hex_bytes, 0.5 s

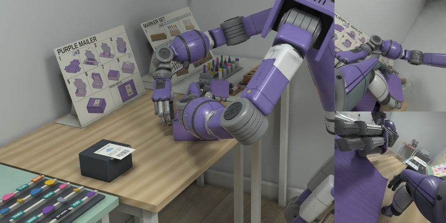R -29 707 1782, 12 99 -8, -23 -5 -97, 54, tips 15 12 124, 24 82 125, 7 81 125, -10 40 66. L 125 610 1755, 74 29 61, 55 28 -79, 77, tips 16 -1 125, 24 -92 126, 6 -93 126, -10 -40 67. Base. Camera 1548, -2 36 93, 100 5 0

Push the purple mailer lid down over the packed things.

8008008008008008006F580080080080080080080080080080080080080384E8017FA7F88042F67E77EF800800800800800800800800800800800800800
